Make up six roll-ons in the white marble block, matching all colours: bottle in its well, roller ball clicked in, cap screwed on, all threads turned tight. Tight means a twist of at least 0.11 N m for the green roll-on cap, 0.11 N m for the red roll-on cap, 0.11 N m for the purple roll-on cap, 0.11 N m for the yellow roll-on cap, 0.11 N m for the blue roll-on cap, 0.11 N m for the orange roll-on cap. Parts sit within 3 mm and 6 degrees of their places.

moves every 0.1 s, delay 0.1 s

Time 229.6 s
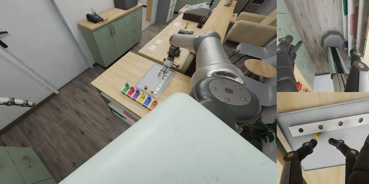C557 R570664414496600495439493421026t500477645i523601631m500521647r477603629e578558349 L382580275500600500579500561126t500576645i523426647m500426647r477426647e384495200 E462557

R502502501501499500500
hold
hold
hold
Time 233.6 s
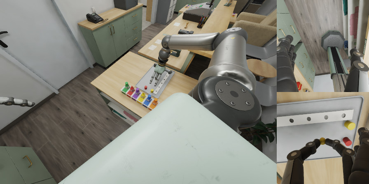C557 R542652382497600497443496418008t500486644i523582643m500511646r477583643e596550340 L382580275500600500579500561126t500576645i523426647m500426647r477426647e385495201 E462557

R461483454
R461484454e483495511 Le500500501
R460486453e478494513
R462491454499499500500e473496516 Le500498503
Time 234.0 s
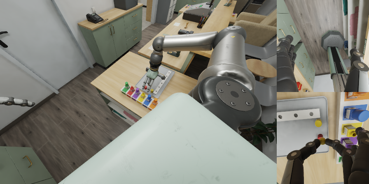C557 R525645362497600497444495418008t500486644i523579645m500511646r477578645e593549342 L382580275500600500579500561126t500576645i523426647m500426647r477426647e384495201 E462557

R471503464
R483512479499500500500
R493512490
R499509497
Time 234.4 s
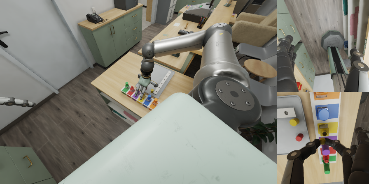C557 R512646347497600496444495417008t500486644i523579645m500511646r477578645e584550348 L382581275500600500579500561126t500576645i523426647m500426647r477426647e385495201 E462557

hold
hold
R500499499
hold
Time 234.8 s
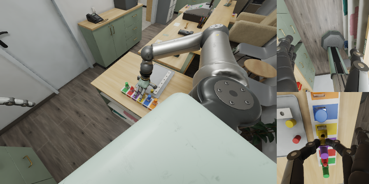C557 R512648346497600495444494417008t500486644i523579645m500511646r477578645e583551348 L382580275500600500579500561126t500576645i523426647m500426647r477426647e385495201 E462557

hold
hold
hold
R501500500
hold
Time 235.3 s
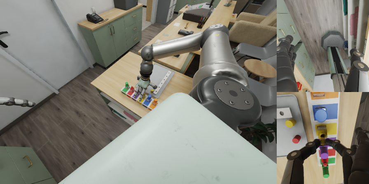C557 R512648346497600495444494417008t500486644i523579645m500511646r477578645e583551348 L382580275500600500579500561126t500576645i523426647m500426647r477426647e385495201 E462557

hold
hold
R500502497
R500506496
R500508496
